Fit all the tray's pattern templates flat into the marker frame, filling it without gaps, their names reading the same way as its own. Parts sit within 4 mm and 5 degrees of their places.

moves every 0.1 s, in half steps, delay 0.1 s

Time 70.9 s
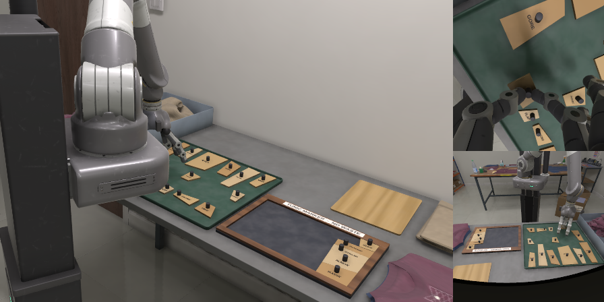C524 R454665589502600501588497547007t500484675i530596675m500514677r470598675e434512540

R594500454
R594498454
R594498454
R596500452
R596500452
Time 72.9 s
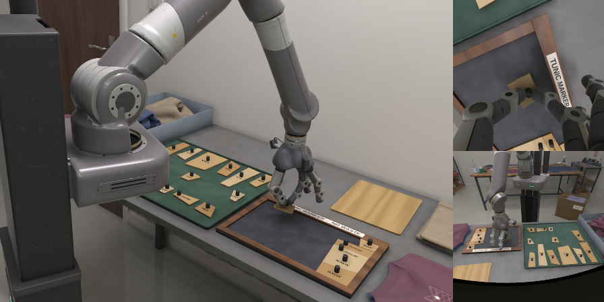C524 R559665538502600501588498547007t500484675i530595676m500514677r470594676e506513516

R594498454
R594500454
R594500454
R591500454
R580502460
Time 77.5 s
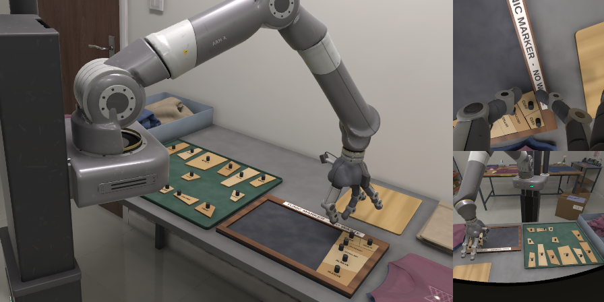C524 R591668527501600501582499557021t500477676i530623659m500521678r470624657e525529505

R428500578500484500500
R427500579500482500500
R425500578500482500500
R427500577500484500500
R428500578499484501500
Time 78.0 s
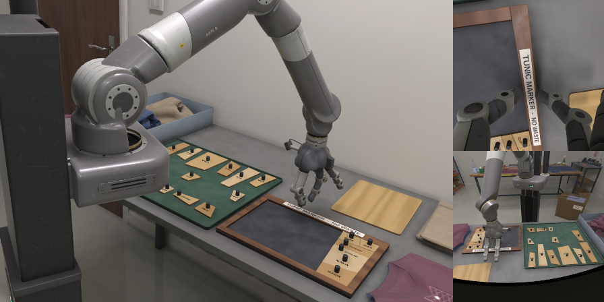C524 R570667549501600502572498569021t500477676i530623659m500521678r470624657e515523516

R428500578499482501500
R427500579500482500500
R427500577500484500500
R428500578500484500500
R427500579500484500500e455504543
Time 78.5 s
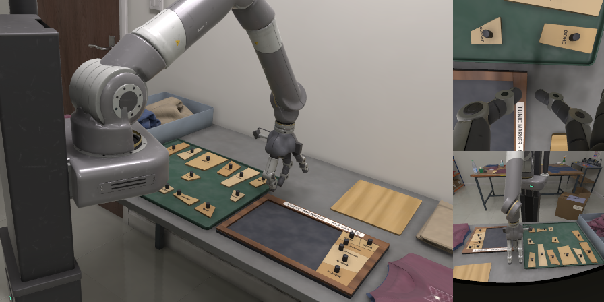C524 R548668573501600501559499581021t500477676i530623659m500521678r470624657e501522529

R428500578501484501500e455504540
R427500577501482501500e458506537
R427500577500482500500e459510536
R428500578501484499500
R428500578501484499500
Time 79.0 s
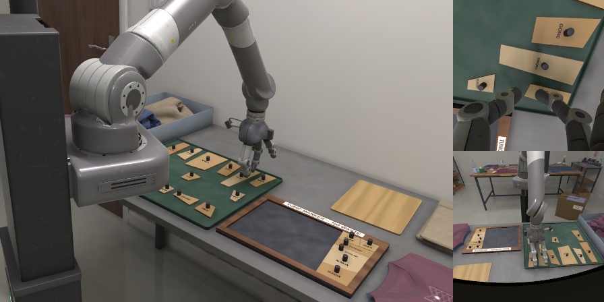C524 R530668592500600501546499589021t500477676i530623659m500521678r470624657e492524538

R428498578500482500500
R427500579500482500500
R428500578501484501500
R427500577501484501500
R427500577501482499500
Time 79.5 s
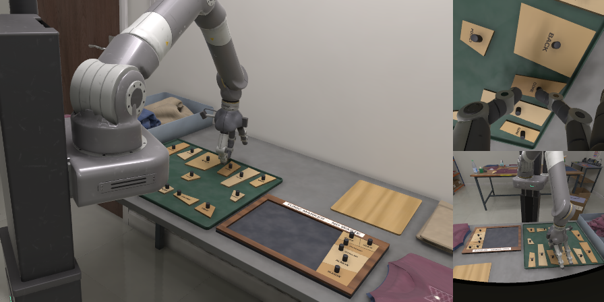C524 R509668614500600501531499595021t500477676i530623659m500521678r470624657e480530547

R427500579501482499500
R427500579500484500500
R428500578501484501500
R434502572503482500500
R440508562503482500500
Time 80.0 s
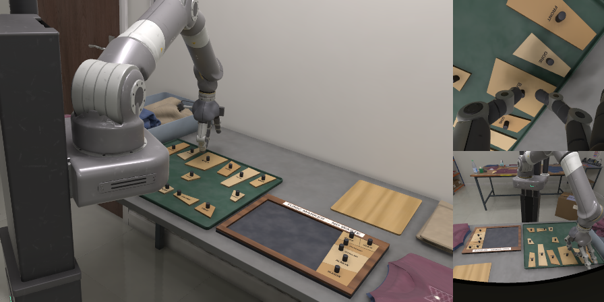C524 R487668638500600502513498599021t500477676i530623659m500521678r470624657e468543557

R454514547500486500500
R472514531500488500500
R487510518503492500500
hold
R499500501
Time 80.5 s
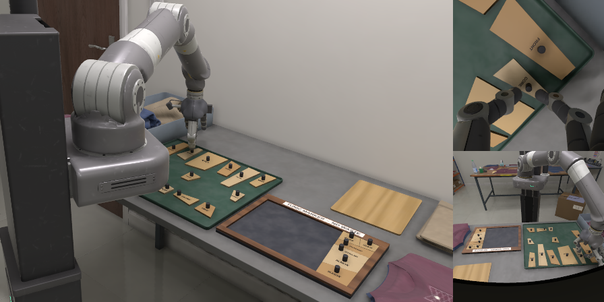C524 R480671645500600502504498600021t500477676i530623659m500521678r470624657e464552560

R500500500
hold
R501506499
R500520500
R499526501
R499522501
